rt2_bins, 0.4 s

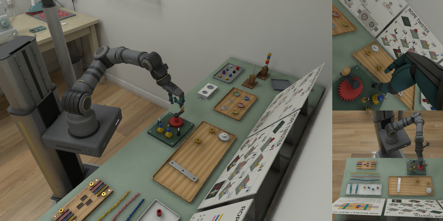R 486 96 162, 2 6 -100, 94 -35 0, 18, tips 12 18 105, 13 60 106, 5 36 62. Base. Camera 629 -724 826, -17 74 -65, 97 23 0

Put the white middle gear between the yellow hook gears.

0 158 131 130 107 134 180 199 128 128 128 128 128 128 128 128 128 128 128 128
